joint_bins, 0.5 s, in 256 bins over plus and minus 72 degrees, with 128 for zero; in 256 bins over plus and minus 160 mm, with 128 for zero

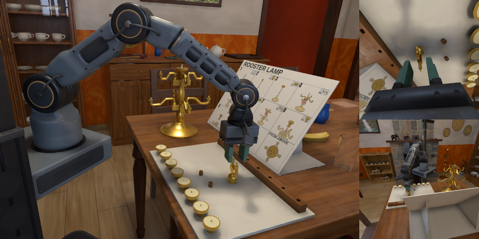R joints 68 46 79 -1 55 74, 263 -508 858, -1 0 -100, -62 78 0, 32. Torso joints 454. Base. Camera -406 -669 1211, 83 44 -35, 48 -88 4

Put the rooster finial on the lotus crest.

128 135 129 128 121 128 88 128 128 128 128
